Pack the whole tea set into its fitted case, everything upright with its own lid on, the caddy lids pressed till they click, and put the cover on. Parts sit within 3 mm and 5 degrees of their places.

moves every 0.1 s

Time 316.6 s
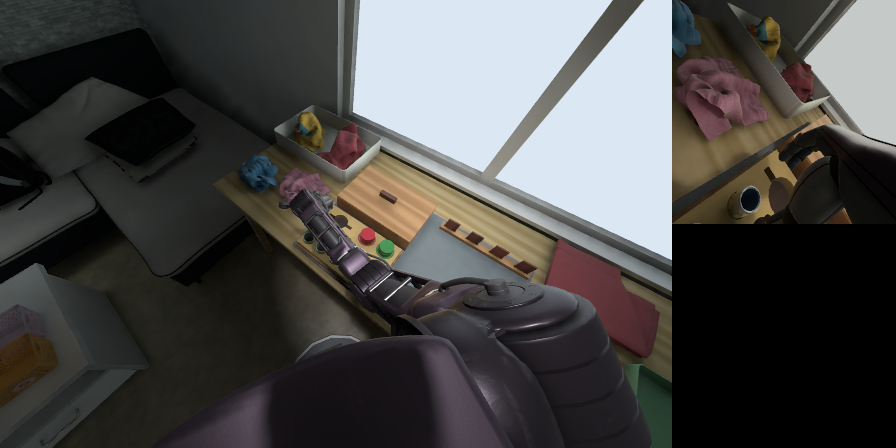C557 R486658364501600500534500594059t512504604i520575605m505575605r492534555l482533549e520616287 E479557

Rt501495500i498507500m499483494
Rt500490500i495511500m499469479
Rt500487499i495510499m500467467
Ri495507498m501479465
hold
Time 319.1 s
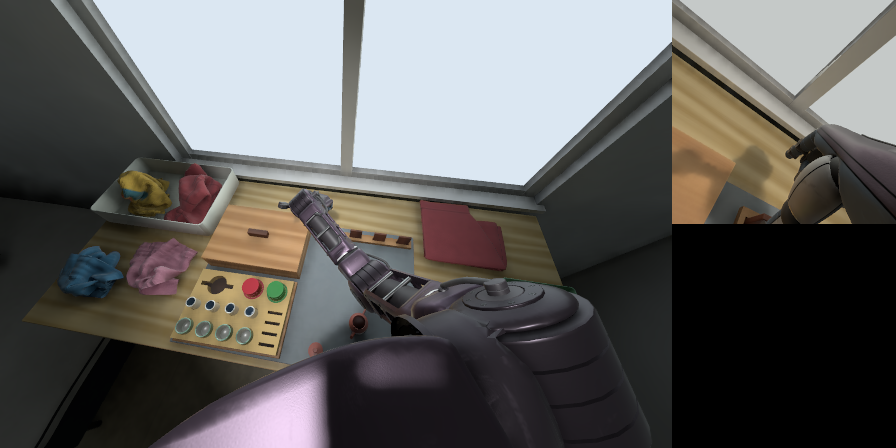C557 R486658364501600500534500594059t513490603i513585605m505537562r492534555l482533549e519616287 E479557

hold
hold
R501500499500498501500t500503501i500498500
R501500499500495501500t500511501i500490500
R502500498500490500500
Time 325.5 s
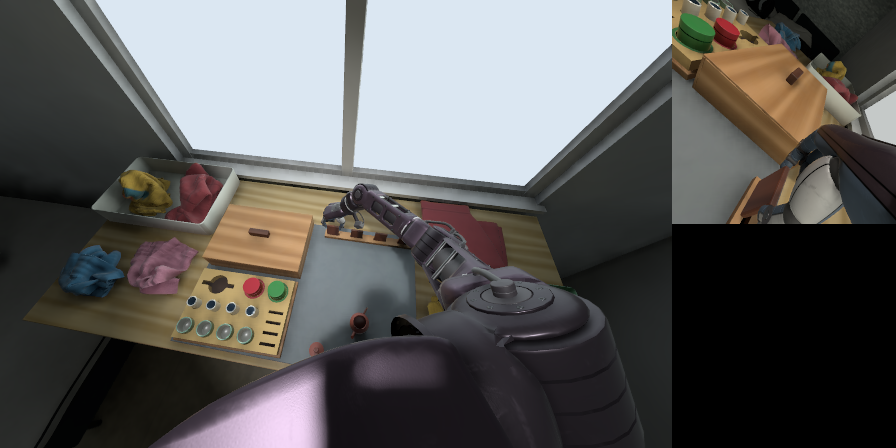C557 R497668356500600500401500517025t513513604i512565605m505537557r492534551l482534546e553606302 E479557

R480481458
R475484450m500500498r500500498l500500498
R474484448
R473484448
R474484448m500501498r500501498l500501499
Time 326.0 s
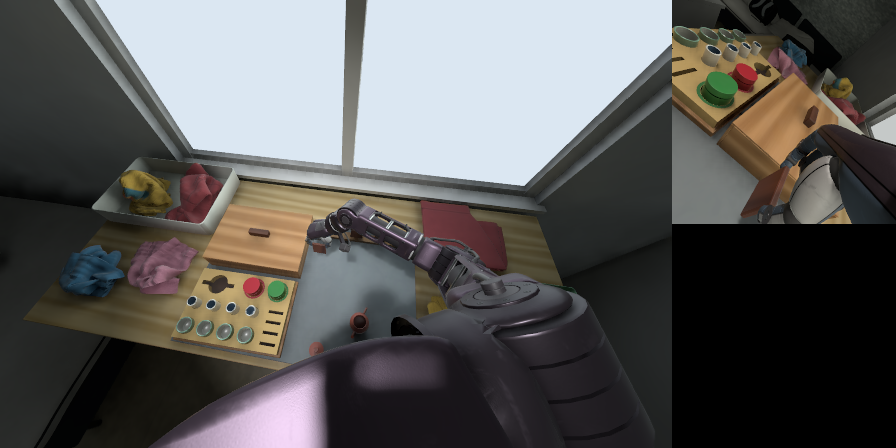C557 R485660332500600500401500517025t513513604i512565605m505537554r492534549l482534544e561610293 E479557

R474484450496499499500
R473485452491499498500
R472490454487499497500
R472497455486499497500
R472502455486499497500t500515498r499501499l500501499e479507499
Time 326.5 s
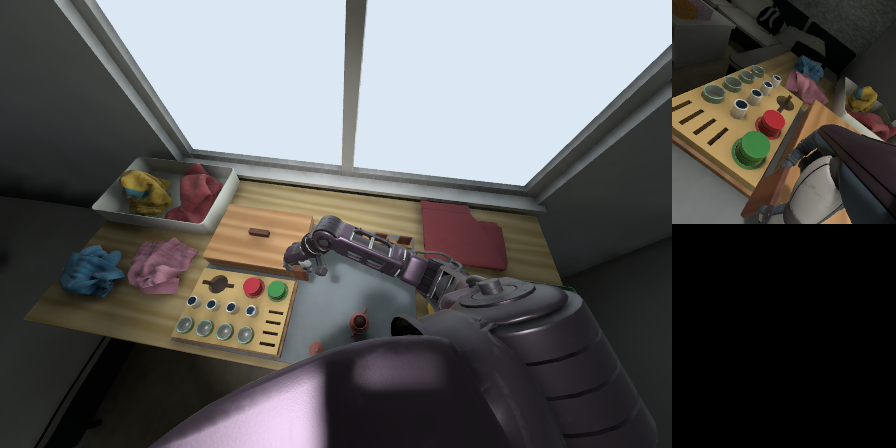C557 R472655309504599483401506515026t513513604i512565605m505538553r492535547l482535543e555615288 E479557

R473504455486499497500e479505500
R473506455487499497500e479503504
R472507454487498497500e476504500
R472509454487498497500e474507495
R472509455486498497500e473505496
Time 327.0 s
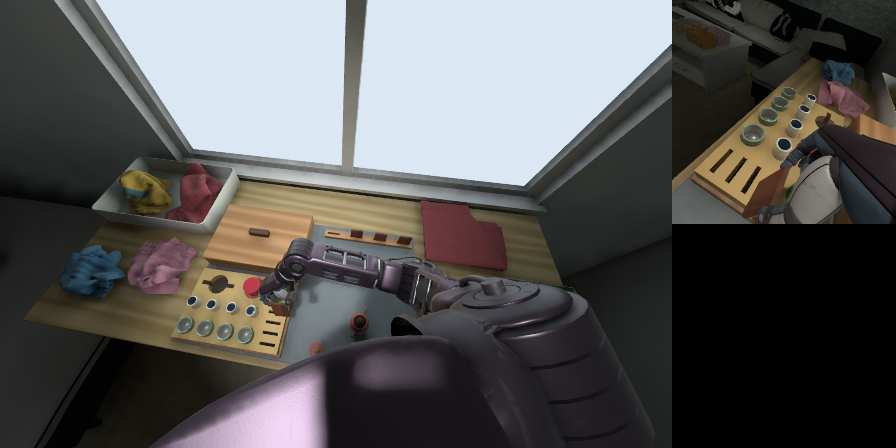C557 R458658286509592462402514510026t512513605i512565605m505538553r491536547l481536542e544617288 E479557

R475511458486498497500e474504496
R478512466487498498500e476503494
R485513476491498499500
R492514487
R497510494
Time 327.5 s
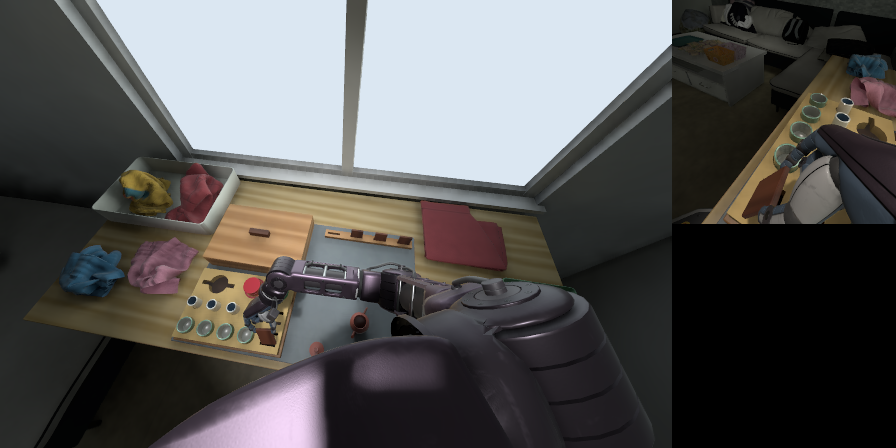C557 R451664273513585448402518505025t512513605i512565605m505538553r491536547l481536542e534619286 E479557

R499505498
hold
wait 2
R500500500
R499501500
R497502500498500498500
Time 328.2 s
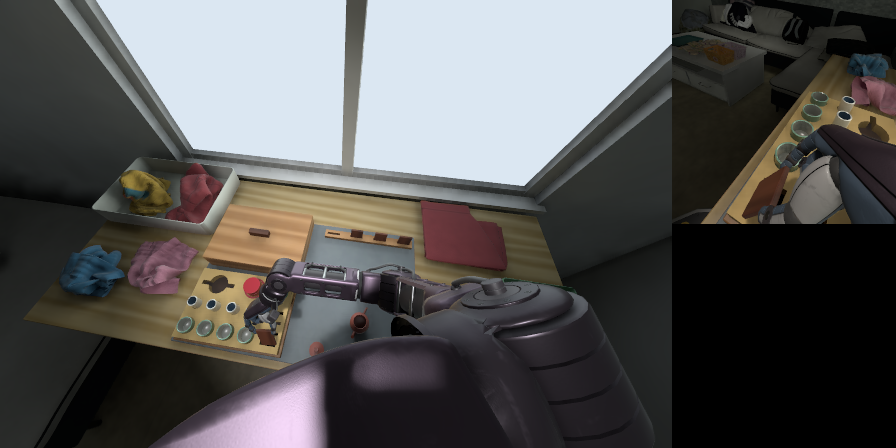C557 R451665273513585448402518505025t512513605i512565605m505538553r491536547l481536542e533619285 E479557

R495503500496500498500
R495504500496500498500
R497504500
R500504502
R501503503501500500500
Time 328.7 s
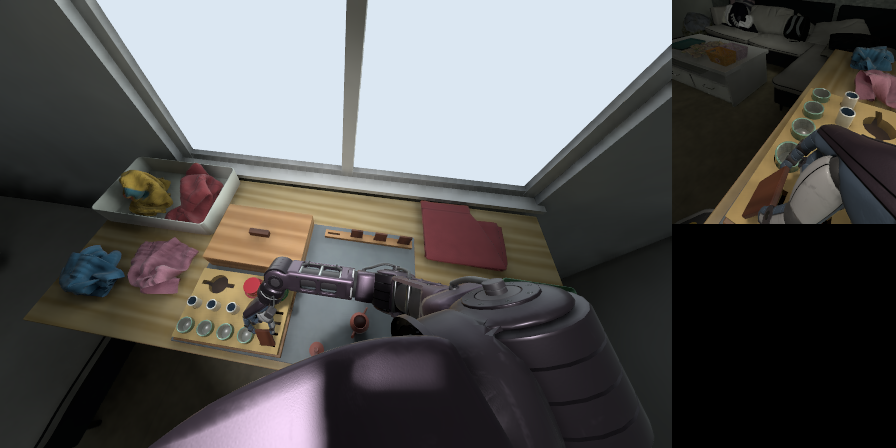C557 R450667273515582445402520504025t512513605i512565605m505538553r491536547l481536542e531619285 E479557

R500502501506500499500
R499499497511500498500
R498498494514500498500
R498498492513500499500
R498498492513500499500e499501499
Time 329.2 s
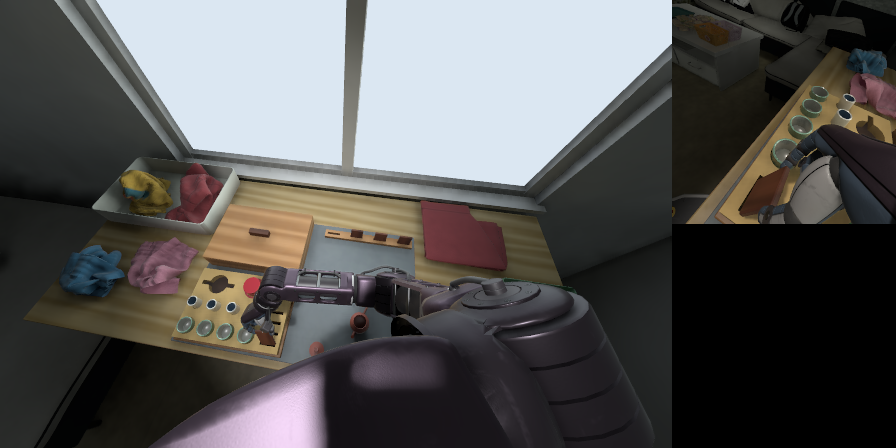C557 R449667272517590461403522508025t512513605i512565605m505538553r491536547l481536542e531620284 E479557

R498498492513500498500e497498504
R498499492512500498500e496498503
R497499492511500498500e495500499
R497500492511500498500e494500499
R497500492511500499500e492498503
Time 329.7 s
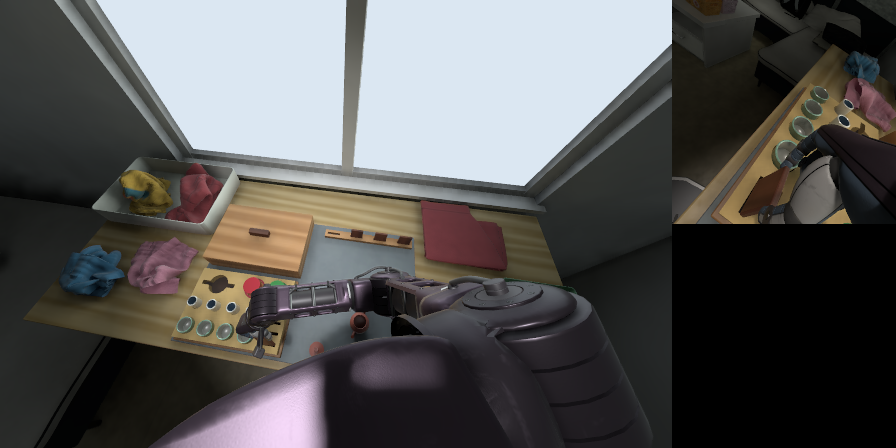C557 R449667269520596480403523513026t512513605i512565605m505538553r491536547l481536542e529619285 E479557

R497500492511500499500e493499501
R497500493510500500500
R499501494508500503500
R502503495506500507500
R505504497503500509500
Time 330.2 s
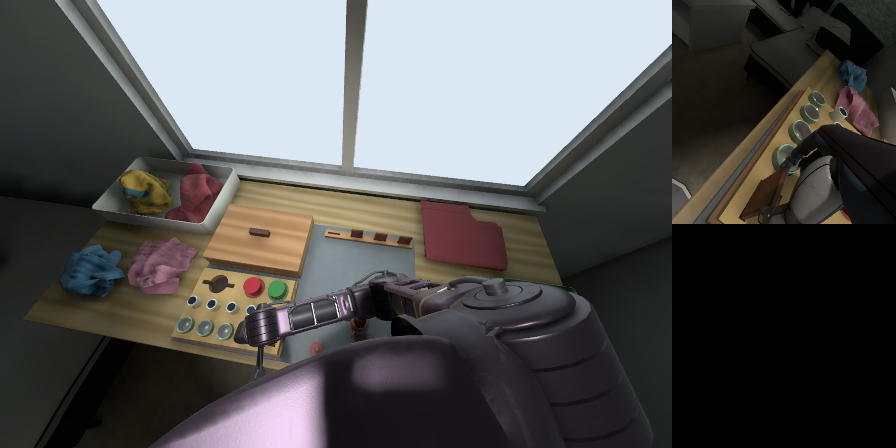C557 R448667266515599494402516516026t512513605i512565605m505538553r491536547l481536542e529620283 E479557

R505504498502500508500
R505504499501500508500
R504505499501500507500e516504491
R504506500501500506500
R502506499501500504500
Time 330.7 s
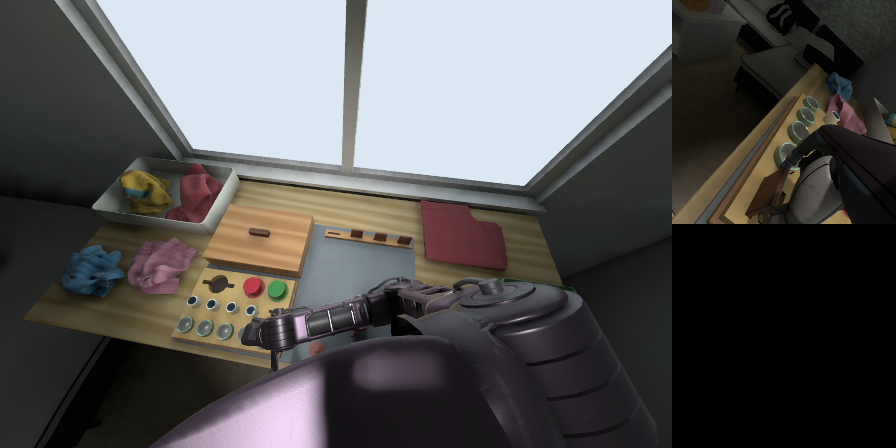C557 R450670266503600496401503516026t512513605i512565605m505538553r491536547l481536542e537622280 E479557

R501506500
R500506500500500501500
R500504500
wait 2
Rt500508499i501493499
R500500500t500499500i500499500
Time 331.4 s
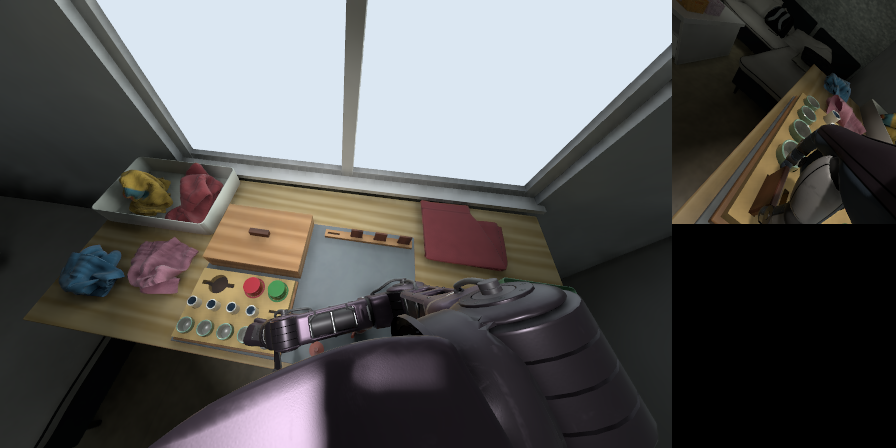C557 R451671266501600496401502516026t512513605i512565605m505538553r491536547l481536542e538622279 E479557

Rt500498500i500502500
Rt500496500i500504500
Rt500491500i500509500m500499502r500500501l500500501
R499499500i500509500m500500505r500499505l501498503
R499494499502500500500t501495500i501505500m500500505l501498505
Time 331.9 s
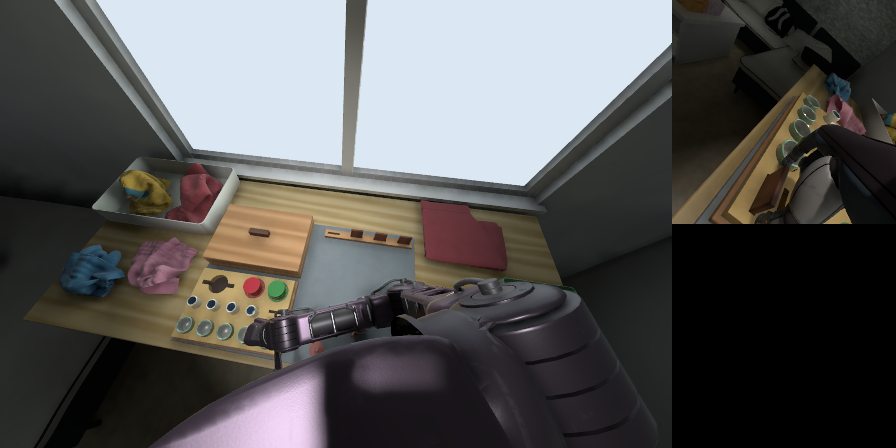C557 R451671266502600496401502516038t512505605i512573605m505537555r491535548l481535543e539622279 E479557

R500487500504500501500m500500505r500499503l500499503
R504482505m500500504r501498503l501498503
R509480512m500499504r501499503l501499503
R518485525
R527491536
